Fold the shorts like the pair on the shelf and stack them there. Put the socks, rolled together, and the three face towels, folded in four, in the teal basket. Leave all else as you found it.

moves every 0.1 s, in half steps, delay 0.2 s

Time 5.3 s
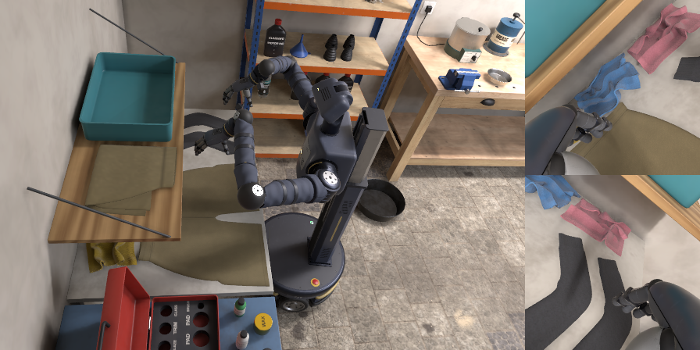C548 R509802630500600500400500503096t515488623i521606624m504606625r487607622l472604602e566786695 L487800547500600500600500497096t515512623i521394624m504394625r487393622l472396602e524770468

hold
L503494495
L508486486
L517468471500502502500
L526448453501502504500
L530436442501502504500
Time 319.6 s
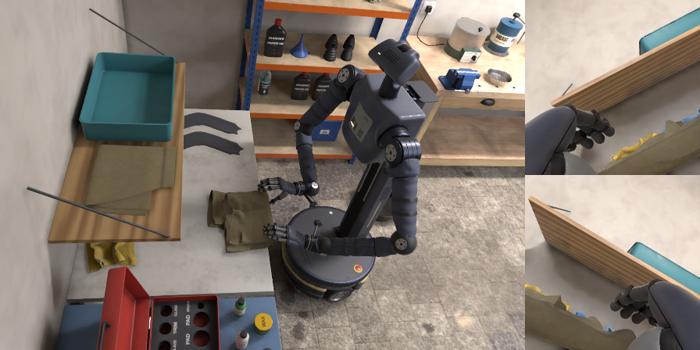C548 R545850535416546473453412494086t515496624i521597625m504597626r487598621l473598605e589825626 L551850487412545514546588506085t515504624i521403625m504403625r487402622l472402606e668809462

R490484500e486492502 L490484500
R496476499e487492504 L496478501
R500472500e489494506 L500472500
R502468502 L500468500
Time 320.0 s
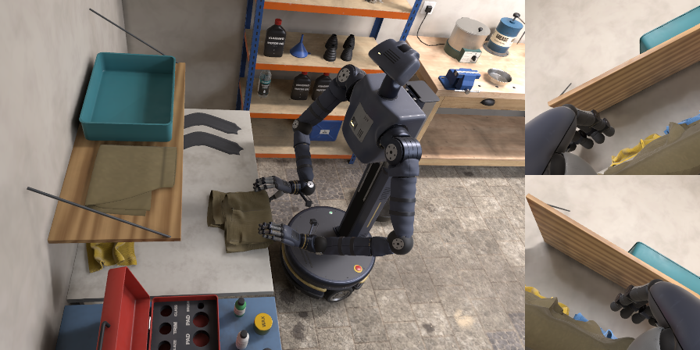C548 R542847535416546473453412494086t515496624i521597625m504597626r487598621l473598605e586823627 L547847487412546514547588506085t515504624i521403625m504403625r487402622l472402606e667809462

R500472500 L500470500
R496480501 L498480500
R494488499 L494488499
R487492498 L487492498
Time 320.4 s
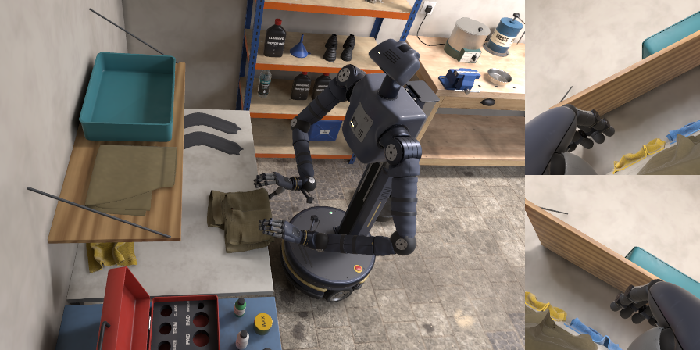C548 R542841535416546473453412494086t515496624i521597625m504597626r487598621l473598605e585822628 L547841487412546514547588506085t515504624i521403625m504403625r487402622l472402606e668807460

R486496499 L486496499
R488498500 L487498498
R494500499
L498500500
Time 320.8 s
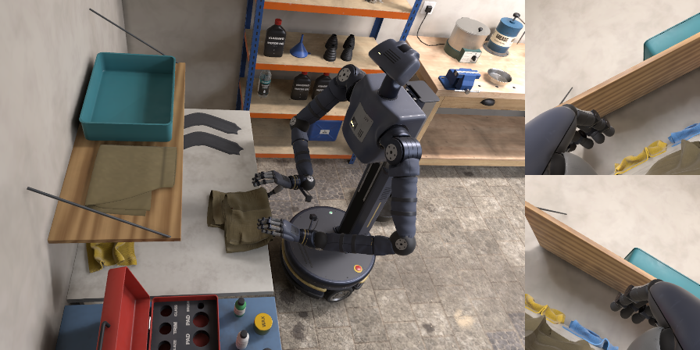C548 R539840535416546473453412494086t515496624i521597625m504597626r487598621l473598605e584822628 L545840487412546514547588506085t515504624i521403625m504403625r487402622l472402606e667807460

hold
hold
R500502500t500505500i500496500m500496500r500495500l500497502 L500502500t500494500i500505500m500505500r500504500l500503502
R502506500t500506500i500495500r500494500l500496502 L502506502t500493500i500506500m500506500l500504502
R502508502t500506500i500495500m500495500r500494500 L502506502t500493500r500505500
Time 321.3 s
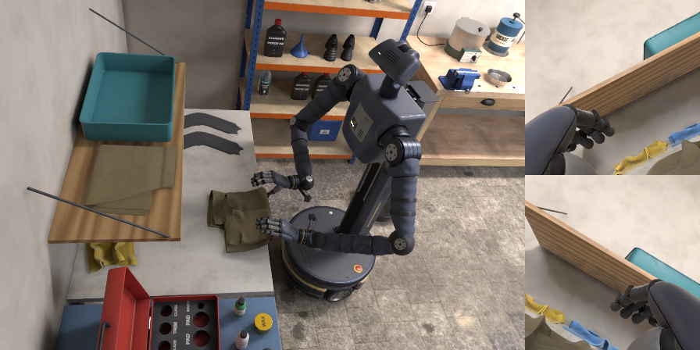C548 R539840535416546473453412494086t515496624i521597625m504597626r487598621l473598605e584822628 L544840487412546514547588506085t515504624i521403625m504403625r487402622l472402606e666808460

R502506502t500506500i500495500m500495500r500494500l500498501 L502506502t500493500i500506500m500505500r500505500
R502506502t500506500i500495500m500495500r500494500l500496501 L502506500t500493500i500506500m500505500r500505500l500504501
R502506500t500506500i500495500m500495500r500494500l500496502 L502506500t500493500i500506500m500505500r500505500l500504502
R502506500t500506500i500495500m500495500r500495500l500496501 L502506502t500494500i500506500m500505500r500505500l500504501
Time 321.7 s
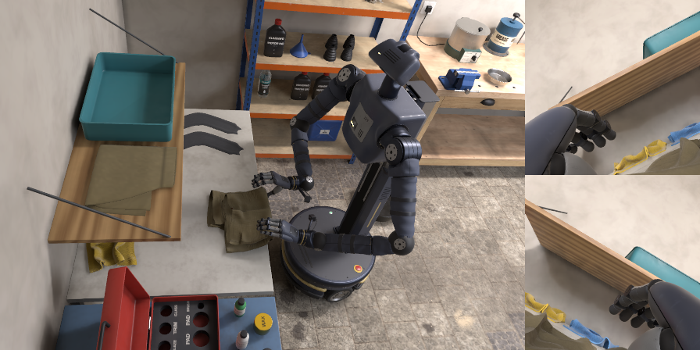C548 R539841535416546473453412494073t515503624i521590625m504591626r487590621l473594607e584822628 L545841487412546514547588506069t515495624i521411625m504410625r487409622l472406607e666808460

R502506500t500505500i500495500m500495500r500495500l500492501 L502506502t500495500i500505500m500505500r500505500l500508501
R502506500t500505500i500495500m500495500r500495500 L502506502t500495500i500505500m500505500r500505500
R502506500t500505500i500495500m500495500r500495500l500494500 L500506500t500496500i500505500m500505500r500505500l500505500
R502506500t500504500i500495500m500495500r500495500l500496500 L502506500t500496500i500505500m500505500r500505500l500504500
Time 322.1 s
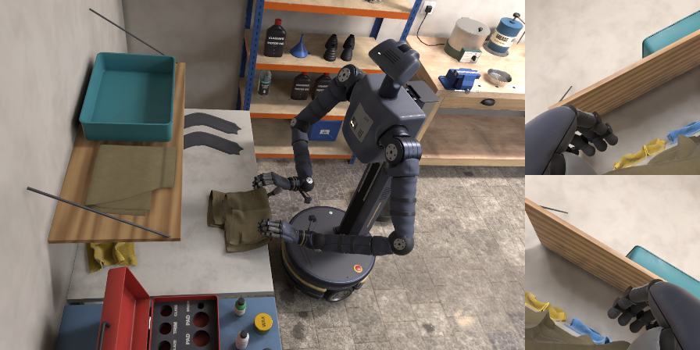C548 R540843535416546473453412494060t515509624i521584625m504585626r488583621l473586609e585822627 L545843487412546514547588506056t515489624i521418625m504417625r488415622l472414609e666808461

R502506502t500504500i500495500m500495500r500495500l500495500 L502506500t500496500i500505500m500505500r500505500l500504500
R502506502t500504500i500495500m500495500r500495500l500495500 L502506502t500496500i500505500m500504500r500505500l500505500
R502506500t500504500i500495500m500495500r500495500l500495500 L502506502t500496500i500505500m500504500r500505500l500505500
R502506500t500504500i500495500m500494500r500495500l500495500 L502506502t500496500i500505500m500504500r500505500l500505500
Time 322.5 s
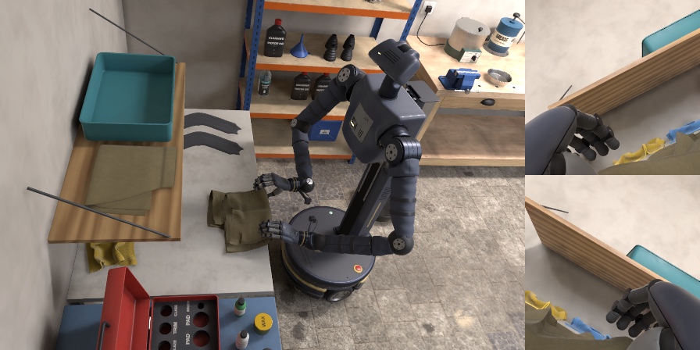C548 R540844535416546473453412494050t515514624i521578625m504579626r488577621l473579609e585823627 L546844487412546514547588506046t515484624i521424625m504423625r488421622l472420609e666809461

R502506500t500504500i500495500m500494500r500495500l500495500 L502506500i500505500m500504500r500505500l500505500
R502506500t500504500i500495500m500494500r500495500l500495500 L502506500t500496500i500505500m500504500r500505500l500505500
R502506500t500504500i500495500m500494500r500495500l500495500 L502506502i500505500m500504500r500505500l500505500
R502506502t500504500i500495500m500494500r500496500l500495500 L500506502t500496500i500505500m500504500r500505500l500505500
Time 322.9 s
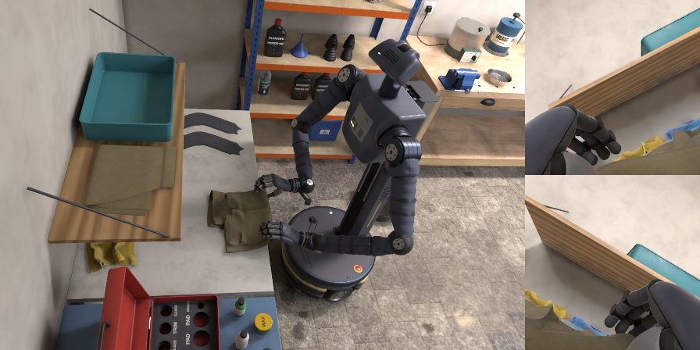C548 R540845535416546473453412494038t515519624i521571625m504571626r488570621l473572609e586823627 L546846487412546514547588506036t515480624i521431625m504428625r488428622l472427609e666809461

R502506502t500504500i500495500m500494500r500495500l500495500 L500506500t500496500i500505500m500504500r500505500l501505500
R502506500t500504500i500495500m500494500r500496500l500495500 L502506500t500496500i500505500m500504500r500505500l501505500
R502506500t500505500i500495500m500494500r500496500l500495500 L502506502t500496500i500505500m500504500r500505500l500505500
R502506500t500505500i500495500m500494500r500495500l500495500 L502506502t500496500i500505500m500504500r500505500l500505500
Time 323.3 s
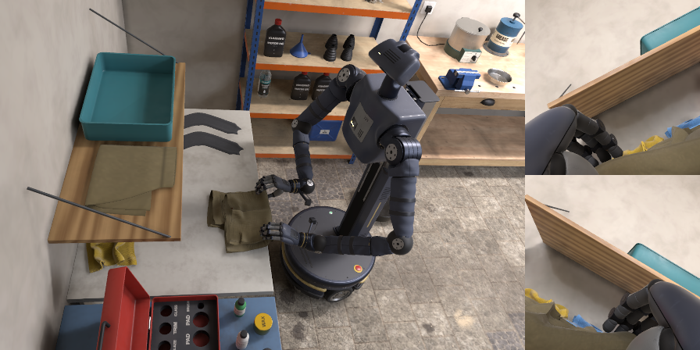C548 R541847535416546473453412494027t515523624i521565625m504564626r488564621l472566609e587823627 L546847487412546514547588506026t515476624i521437625m504433625r488434622l473433609e666809461

R502506500t500505500i500495500m500494500l500495500 L502506502t500496500i500505500m500504500r500505500l500505500
R502506500t500505500i500495500m500494499r500495500l500495500 L502506502t500496500i500505500m500504500r500505500l500505500
R500506500t500505500i500495500m500494499r500495500l500495500 L502506502t500496500i500505500m500504500r500505500l500505500
R500504500t500506500i500494500m500494500r500495500l500495500 Lt500496500i500505500m500504500r500506500l500505500
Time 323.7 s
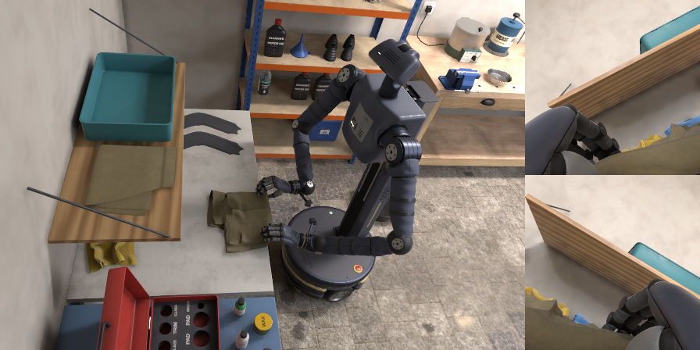C548 R541848535416546473453412494017t515527624i521560626m504558626r488560621l472561609e587824626 L547848487412545514547588506017t515472624i521442625m504437625r488439622l472439609e666809462

Rt500506500i500494500m500494500r500495500l500495500 L500502500t500496500i500506500m500504500r500506500l500506500
Rt500506500i500494500m500494500r500495500l500494500 Lt500495500i500506499m500504500r500506500l500506500
Rt500508500i500493499m500493499r500495500l501494500 Lt500495500i500507498m500504500r500506500l500506500
Rt500504499m500496498r500494500l501495500 Lt500498500m500504500r500506499l501505500
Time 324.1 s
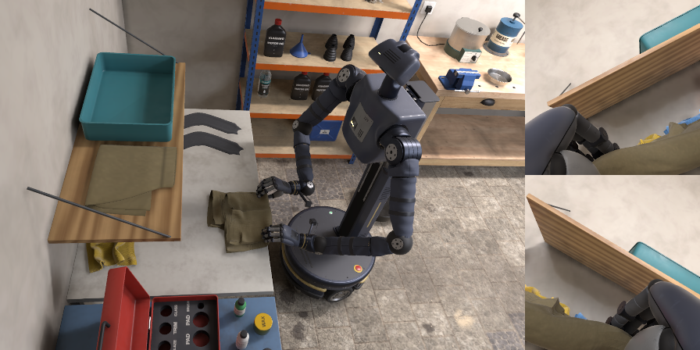C548 R542849535416546473453412494008t515531625i521554626m504553627r488554622l472555609e587824626 L547849487412546514547588506010t515469624i521446626m504442625r488446622l472445609e666810462

Rt501519494i499489496m501492496 Li500503499m500505500r500505499
Rt503533487i498482493m502488494 Lm500505500
Rt505542481i497478490m502485493 Lm500505500
Lm500506499
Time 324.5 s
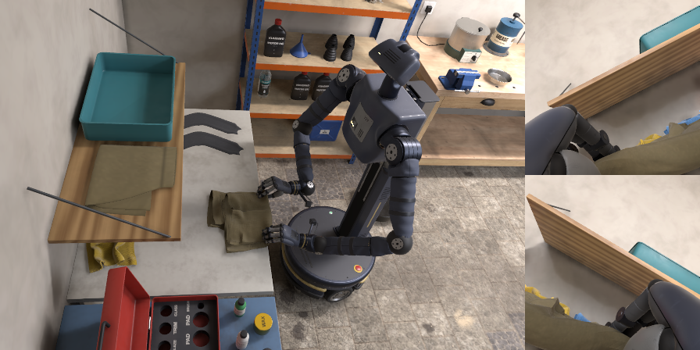C548 R542849535416546473453412494005t515531625i521552626m504551627r487548622l473549609e587824626 L547849487412545514547588506007t515470625i522448626m504447626r487451622l473451610e666810462

Rm500485492 Lt500494499m500501499
Ri496478490 Lt501481494i499510496m500504497
R500498500t504541480 Lt503469488i498517493m500507496
R500492500500500498500 L498492500500500498500t504461482i497521490m501510494
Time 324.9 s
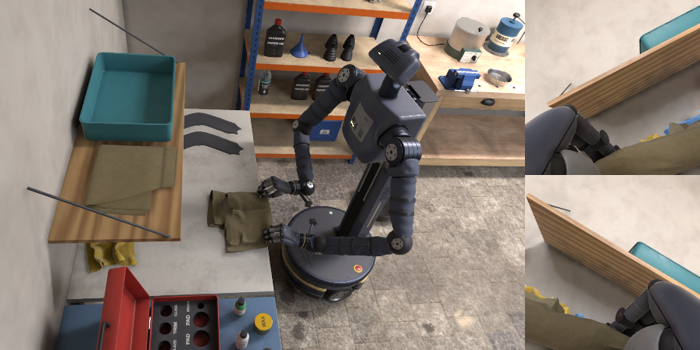C548 R542849535416546473453412494004t515533625i522551626m503551628r487548622l473549609e587824626 L547849487412546514547588506006t515470625i522448626m504449626r487452622l473451609e666810462

R500482500499500494500e489494506 L498480500501500494500e514496498
R500464500500500488500 L500464500502500487500t503469487i499518492m501508496
R500450502503500481500 L502452500501498482500t502477492i498513495m499506497
R501446504504500477500i496478489 L504446501502498477500t501480494i498512496m499506498
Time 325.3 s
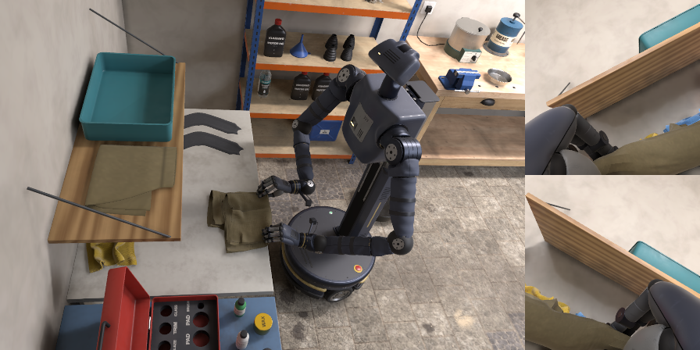C548 R542846535417549473451413494004t516533625i522551626m505551628r487548622l473549609e586823628 L547847487414549514550587506003t516467625i522448626m505449625r487451622l473451609e668808461

R501448506504500477500 L505448505504500477500
R501458508503500481500 L506454509503500481500t502477493i499513495e523498504
R500466510503500485500i496477489 L504462513503500485500t502472490i498514494m501508496e505480483
R500472510503498485500 L504470513504500487500t503468488i497516493m501509496
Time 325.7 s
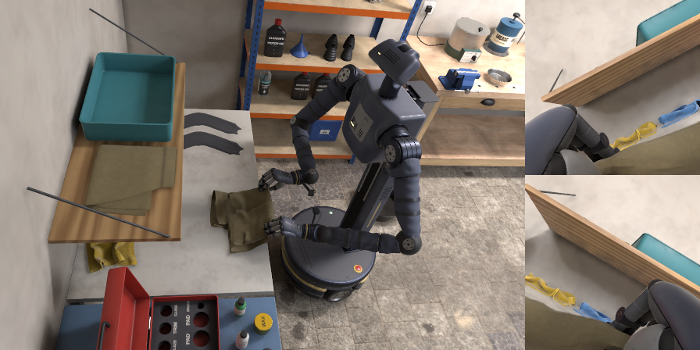C548 R542836536426562474437423492004t516533625i522552626m505551628r487548622l473549609e584822631 L548836488422561515563577508004t515469625i522450626m504449626r487451622l473451609e675807461

R500468512505498483500e483488509 L506468513505498483500t503465485i496517492m501510495
R501460516506500479500 L509462515506496479500t504462483i494518492m501511495
R501454518508500476500 L513456516506496475500t505459481i496521490m500511494
R505452517508498476500 L515454516508498474500
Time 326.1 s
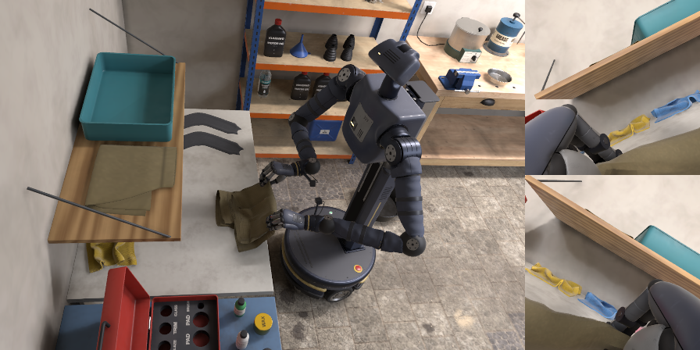C548 R542829538435572476428431489004t516533625i522552626m505551628r487548622l473549609e581819633 L549829491430569516571569511003t515468625i522450626m505450626r487451622l473451609e670794450

R507452515508498476500 L519454515508498474500
R511452514508498476500e479486485 L521454515508498474500t505458480i497522489m503511494
R515450514508498476500 L521452515510498476500
R517450513510498476500 L523452514510498476500
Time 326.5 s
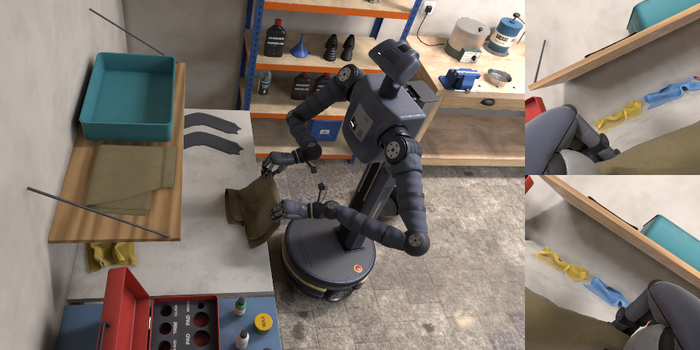C548 R544820542449584480417446485004t516533625i522552626m505551628r487548622l473549609e577817632 L553820495443580519582555516003t515468626i521450625m502451625r487452622l473451609e665780443

R516460511509498480500 L523460512509498480500
R514472508506498487500 L518472507506498487500
R507486507 L511486504504500491500
R503494504502500498500
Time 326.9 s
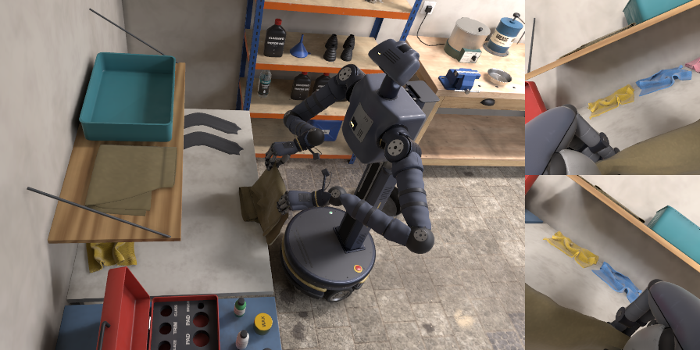C548 R548811544463592484410460480004t516533625i522551626m505551628r487548622l473549609e575815627 L558811497456587523589540520003t515468626i521449626m502451625r487452622l473451609e665772441

hold
L500498500
hold
hold
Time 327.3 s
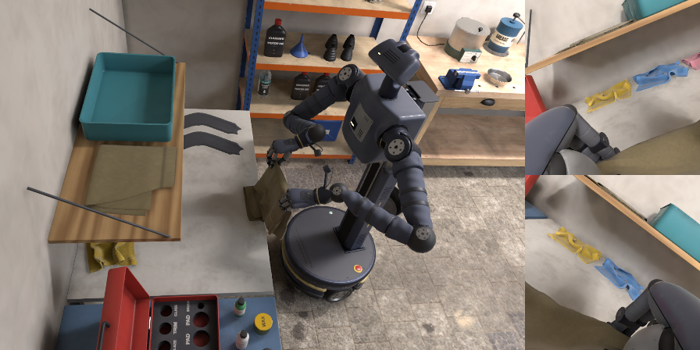C548 R548810545465592485410462480004t516533625i522551626m505551628r487548622l473549609e574815626 L559810498458588524591537520002t515467625i521449626m502451625r487452622l473451609e665772440

hold
hold
hold
hold
hold
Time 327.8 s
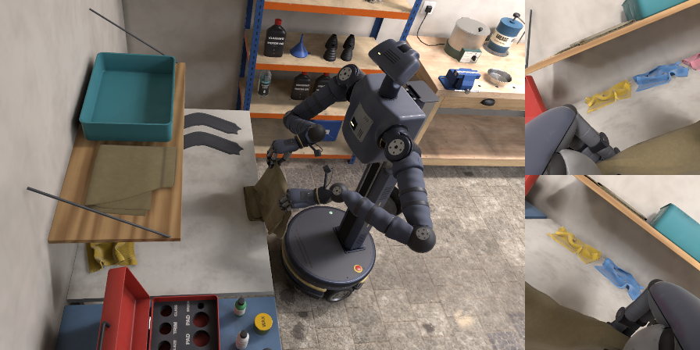C548 R548810545465592485410462480004t516533625i522551626m505551628r487548622l473549609e574815626 L559810498458588524590538520002t515467625i521449626m502451625r487452622l473451609e665772440

hold
hold
hold
hold
hold
hold
R500498500
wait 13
R500498502 L500496500
R500492502e496488503 L500490500e498488500
R500480500e496476503 L500480500e498478500
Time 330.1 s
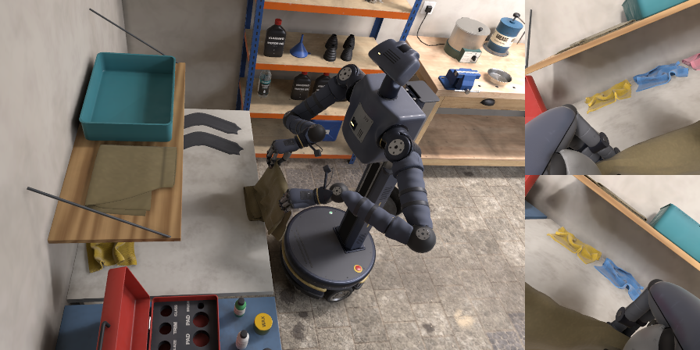C548 R548810545465592485410462480004t516533625i522551626m505551628r487548622l473549609e574815626 L559810498458588524590537520002t515467625i521449626m502451625r487452622l473451609e665772440

R500470500e500468500 L500470502e500470500
R502462502e500462500 L502462502e500462500
R502452502e500458498 L502454500e500456500
R500444500e497454494 L502446500e500452498
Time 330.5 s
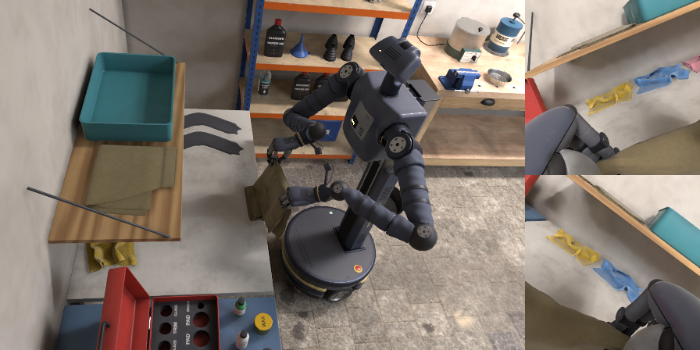C548 R548805545465592485410462480004t516533625i522551626m505551628r487548622l473549609e574809626 L559805498458588524590538520002t515467625i521449626m502451625r487452622l473451609e664766440

R500448500e497454494 L500446500e500452498
R500454500e498456498 L500452500e500456500
R500458502e500458500 L500458502e500458500
R500460502e500460502 L500460502e500460500
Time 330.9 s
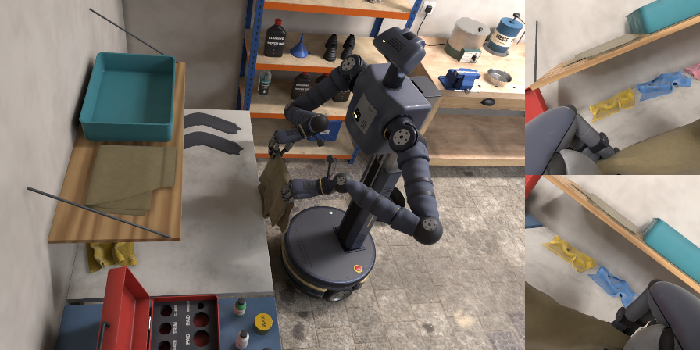C548 R548794545465592485410462480004t516533625i522551626m505551628r487548622l473549609e573799625 L559794498458588524590537520002t515467625i521449626m502451625r487452622l473451609e664756440

R502460502e500460502 L500458500e500458500
R502460500e500460502 L502460500e500458500
R500458500e500458500 L502458500e500458500
R500458500e500458500 L502458500e500458500
